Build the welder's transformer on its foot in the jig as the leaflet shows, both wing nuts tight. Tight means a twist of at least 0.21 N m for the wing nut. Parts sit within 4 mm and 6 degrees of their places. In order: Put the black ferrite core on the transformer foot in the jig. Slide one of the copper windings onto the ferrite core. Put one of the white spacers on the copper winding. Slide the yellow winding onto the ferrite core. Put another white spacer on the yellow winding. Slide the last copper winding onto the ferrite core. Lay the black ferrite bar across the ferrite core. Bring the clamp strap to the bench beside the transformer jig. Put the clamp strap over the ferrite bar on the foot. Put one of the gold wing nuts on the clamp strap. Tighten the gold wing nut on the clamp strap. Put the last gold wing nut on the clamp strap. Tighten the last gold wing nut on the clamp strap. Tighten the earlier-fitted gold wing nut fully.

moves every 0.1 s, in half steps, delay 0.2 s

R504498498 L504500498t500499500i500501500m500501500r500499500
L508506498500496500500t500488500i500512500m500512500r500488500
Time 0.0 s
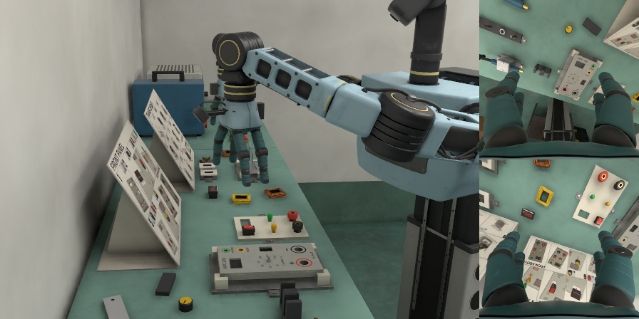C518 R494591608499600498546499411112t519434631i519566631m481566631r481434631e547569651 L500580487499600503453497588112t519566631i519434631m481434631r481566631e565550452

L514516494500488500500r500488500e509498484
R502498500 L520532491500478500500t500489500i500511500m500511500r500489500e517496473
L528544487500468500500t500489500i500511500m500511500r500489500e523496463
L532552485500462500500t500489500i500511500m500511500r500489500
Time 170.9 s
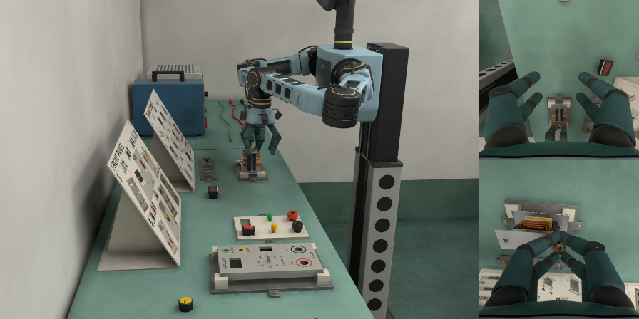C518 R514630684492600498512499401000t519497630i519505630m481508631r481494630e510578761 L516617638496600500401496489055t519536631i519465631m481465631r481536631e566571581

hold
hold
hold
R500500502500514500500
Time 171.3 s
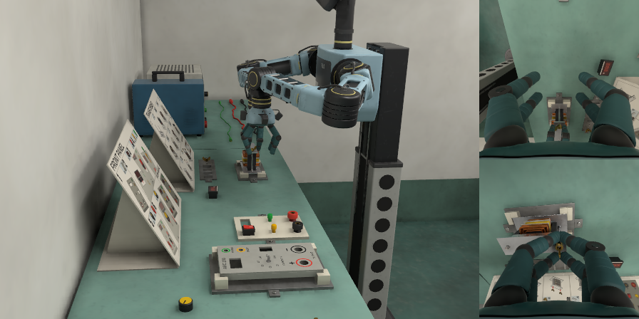C518 R514630684492600499504499400000t519497630i519505630m481508631r481494630e510578761 L516617638496600500401496489055t519536631i519465631m481465631r481536631e566571581

R502500502500532500500
R502500502500544500500
R502500502500548500500
R500500502500548500500
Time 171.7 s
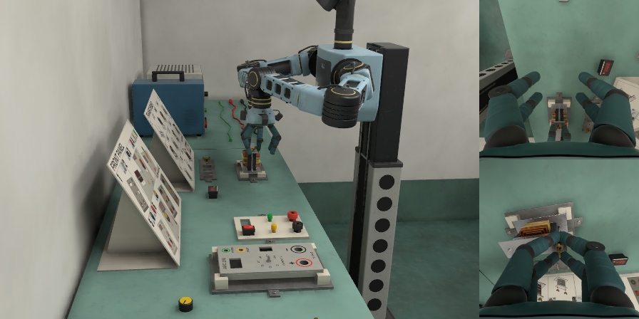C518 R514630684492600500489499401000t519497630i519505630m481508631r481494630e510579760 L515617638496600500401496489055t519536631i519465631m481465631r481536631e566571581

R500498502500548500500t500506497i500490495m500489495r500509496
R500498502500548500500i500489495m500488495r500510496
R500500502500550502500t500507497i500488494m500487494r500512495
R500500502500550502500t499509496i500486493m500485493r500513493
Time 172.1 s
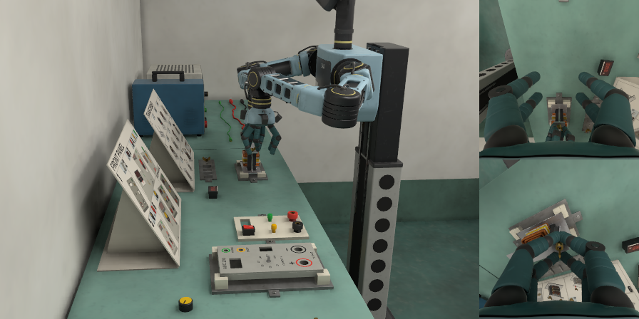C518 R513630683493600503462500408000t519497630i519505630m481508631r481494630e511580759 L516617638496600500401496489055t519536631i519465631m481465631r481536631e566571581

R502500502500550500500m500484492r500514492e500502494
R500500502498548500500
R500498502498548500500r500513493
R500498502500550500500
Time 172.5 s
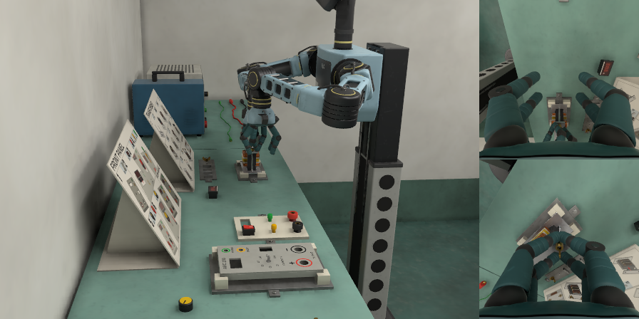C518 R513630683493600505436499423000t519497630i519505630m481508631r481494630e511581758 L515617638496600500401496489055t519536631i519465631m481465631r481536631e566571581

R500498502500550500500
R500498504500550500500
R500498504500548500500
R500498504500548500500
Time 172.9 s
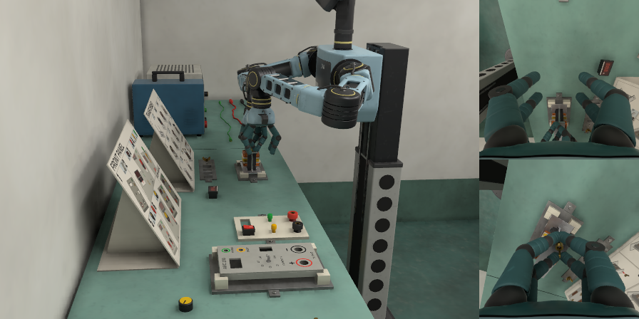C518 R512630682495600506416499445000t519497630i519505630m481508631r481494630e511582757 L515617638496600500401496489055t519536631i519465631m481465631r481536631e566571581

R500498504500548502500e500492498
R500498504500550502500e496480500
R500498504500550500500
R500498504500550500500
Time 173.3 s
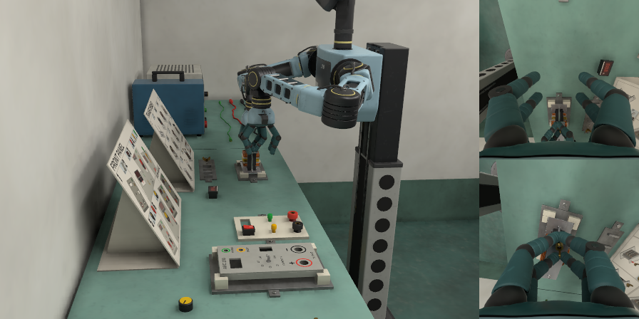C518 R512630682497600508404499471000t519497630i519505630m481508631r481494630e511582757 L515617638496600500401496489055t519536631i519465631m481465631r481536631e566571581

R500498504500548500500
R502498504500548500500
R502498504498548500500
R502498504498550500500
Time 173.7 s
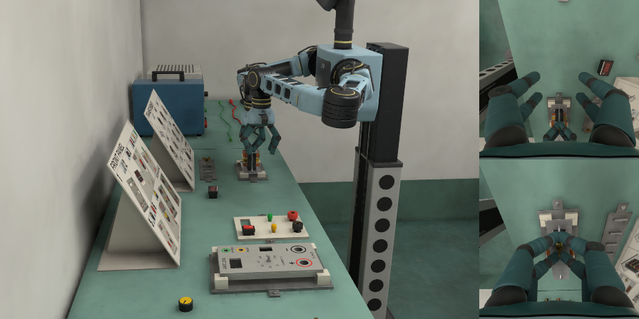C518 R511630683500600508400499504000t519497630i519505630m481508631r481494630e511582757 L515617638496600500401497489055t519536631i519465631m481465631r481536631e566571581

R502498504500550500500
R502498504500550500500e500502500
R502498504500548500500
R502498506500548500500
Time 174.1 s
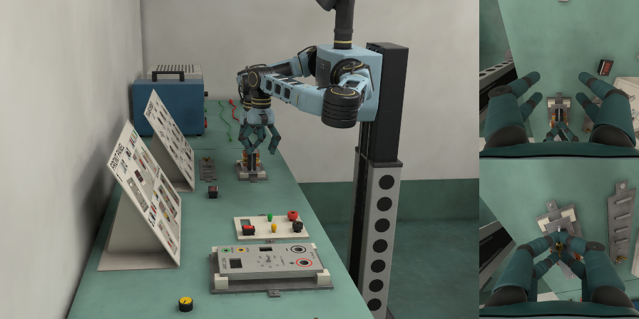C518 R510630683502600508406499533000t519497630i519505630m481508631r481494630e512583757 L515617638496600500401497489055t519536631i519465631m481465631r481536631e566571581

R502500506500548500500
R502498504500550500500
R502498504500550502500
R502498504500548502500
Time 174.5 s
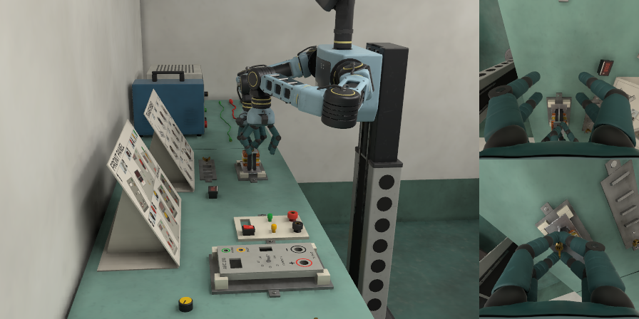C518 R510630683504600507417499556000t519497630i519505630m481508631r481494630e512584757 L515617638496600500401496489055t519536631i519465631m481465631r481536631e566571581

R504498504500548500500
R504498504500548500500
R502498504500550500500
R502498504498550500500
